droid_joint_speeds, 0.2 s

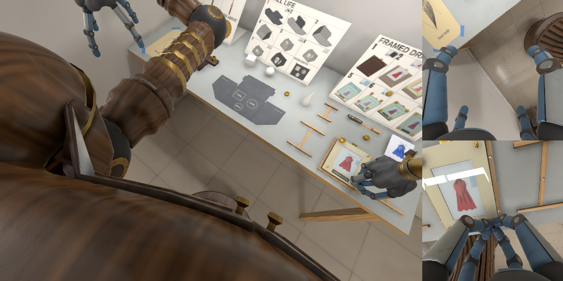R joints 83 89 -113 126 75 -72 -157, 482 -433 47, 0 0 -100, -92 -38 0, 7, tips 0 -11 175, 16 -2 177, -1 15 176, -14 -1 176. L joints -2 80 67 105 -86 -115 -11, 501 640 317, 0 0 -100, 0 -100 0, 195, tips 0 110 179, 110 0 179, 0 -110 179, -110 0 179. Torso joints 311. Base. Camera 90 28 734, 38 20 -90, 45 -89 0

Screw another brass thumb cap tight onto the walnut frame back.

[0.02, 0.04, 0.05, 0.04, 0.05, -0.02, 0.00, 1.00, 0.000, 0.000, 0.000, 0.000, 0.000, 0.000, 0.000, 0.000, 0.000, 0.000, 0.000, 0.000, 0.00, 0.00, 0.00, 0.00, 0.00, 0.00, 0.00, 0.00, 0.000, 0.000, 0.000, 0.000, 0.000, 0.000, 0.000, 0.000, 0.000, 0.000, 0.000, 0.000, -0.001, 0.000, 0.000, 0.00]
